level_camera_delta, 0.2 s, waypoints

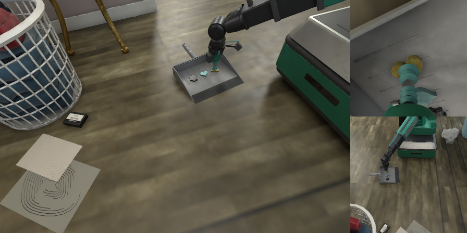R 128 567 688, 0 100 0, 27 0 -96, 40. Camera 579, -8 80 60, 99 10 0

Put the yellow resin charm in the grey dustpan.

R500475499500500500500
